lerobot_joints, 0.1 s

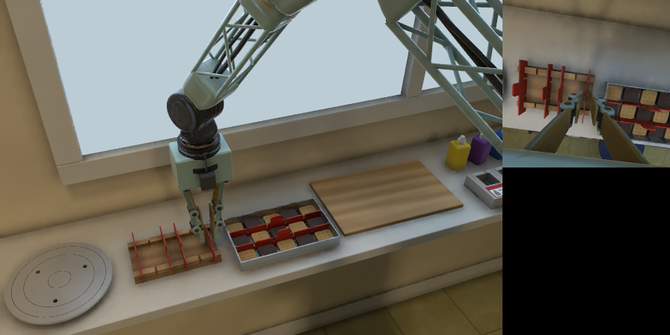R joints -36 47 96 0 37 36, 696 481 54, 0 0 -100, 0 -100 0, 20. Torso joints 107. Camera -145 655 873, 76 -26 -60, -33 -94 -1
{"j1.pos": -35.8, "j2.pos": 47.1, "j3.pos": 96.3, "j4.pos": 0.1, "j5.pos": 36.8, "j6.pos": 35.9, "grip.pos": 11, "t1.pos": 106.6}

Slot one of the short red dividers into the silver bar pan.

{"j1.pos": -35.9, "j2.pos": 47.3, "j3.pos": 96.5, "j4.pos": 0.1, "j5.pos": 36.2, "j6.pos": 36.0, "grip.pos": 11, "t1.pos": 106.7}
